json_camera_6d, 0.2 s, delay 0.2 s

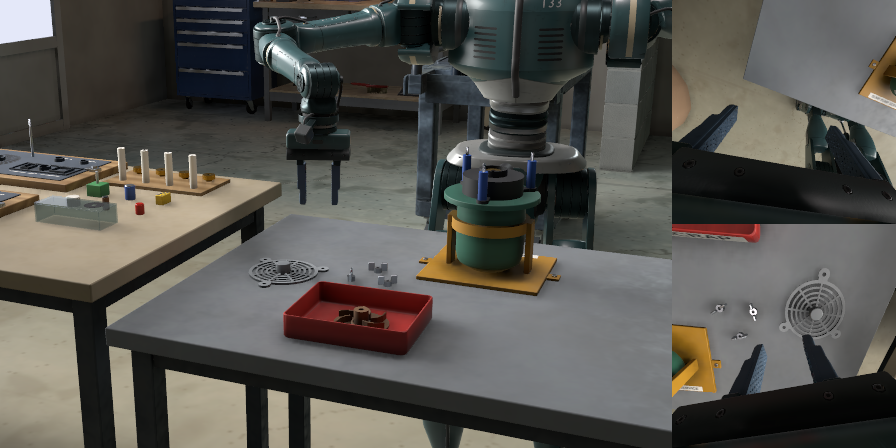R -31 -48 1701, 0 96 30, -100 -2 5, 46. L 684 -208 1677, 0 96 29, -97 -7 23, 110. Base. Camera 599, 0 -96 -29
{"right": {"position": [-0.031, -0.048, 1.701], "rotation": [-0.056, 0.295, -0.954, -0.998, -0.019, 0.053], "gripper": 0.046}, "left": {"position": [0.684, -0.208, 1.677], "rotation": [-0.241, 0.281, -0.929, -0.971, -0.072, 0.230], "gripper": 0.110}, "base": [0.000, 0.000, 0.000]}

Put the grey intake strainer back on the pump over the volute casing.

{"right": {"position": [-0.090, 0.022, 1.732], "rotation": [-0.056, 0.295, -0.954, -0.998, -0.019, 0.053], "gripper": 0.046}, "left": {"position": [0.684, -0.208, 1.677], "rotation": [-0.241, 0.281, -0.929, -0.971, -0.072, 0.230], "gripper": 0.110}, "base": [0.000, 0.000, 0.000]}
